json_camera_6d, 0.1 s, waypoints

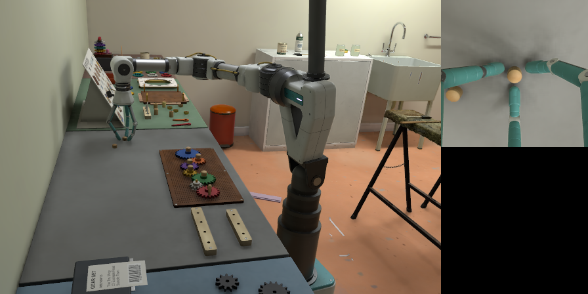R -401 -41 1681, -6 93 37, 88 -13 45, 31, tips 0 -22 199, 19 11 200, -19 11 199. Base. Camera 625, 6 -93 -37
{"arm": {"position": [-0.401, -0.041, 1.681], "rotation": [-0.463, -0.355, 0.812, 0.885, -0.128, 0.449], "gripper": 0.031, "thumb": [0.000, -0.022, 0.199], "index": [0.019, 0.011, 0.200], "middle": [-0.019, 0.011, 0.199]}, "base": [0.000, 0.000, 0.000]}

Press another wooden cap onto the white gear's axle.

{"arm": {"position": [-0.401, -0.042, 1.681], "rotation": [-0.451, -0.361, 0.816, 0.890, -0.124, 0.438], "gripper": 0.002, "thumb": [0.000, -0.013, 0.199], "index": [0.009, 0.005, 0.200], "middle": [-0.012, 0.007, 0.199]}, "base": [0.000, -0.001, 0.000]}
